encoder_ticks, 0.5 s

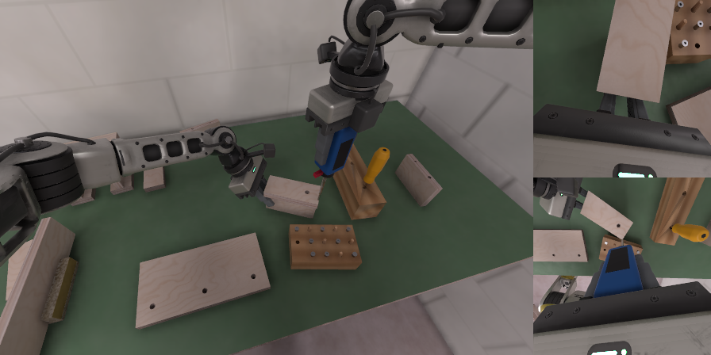R joints 106 35 -100 108 -78 85 41, 409 -113 261, 1 0 -100, 50 -86 0, 42. L joints 66 20 -93 68 -72 55 -70, 464 -7 38, -15 -55 -82, -96 26 0, 17. Torso joints 469. Base. Head 0 50. Camera 117 1 537, 64 1 -77, 1 -100 0
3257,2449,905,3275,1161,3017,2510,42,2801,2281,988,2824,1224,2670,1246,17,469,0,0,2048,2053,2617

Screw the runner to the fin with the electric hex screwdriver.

3209,2390,887,3372,1096,2961,2579,32,2801,2281,988,2824,1224,2670,1246,0,469,0,0,2048,2054,2616
